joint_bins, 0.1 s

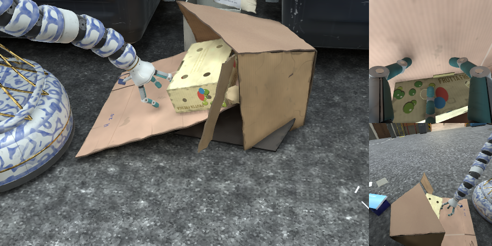R joints -57 1 10 14 -9 -12 18, 616 46 152, 57 13 -81, 51 71 48, 85, tips 0 -51 146, 44 25 146, -43 25 147. Torso joints 307. Camera 654 -1268 1034, 2 79 -62, 100 -5 -3

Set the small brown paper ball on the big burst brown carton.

128 127 127 129 125 127 130 157 128 128 128 128 128 128 128 128 128 128
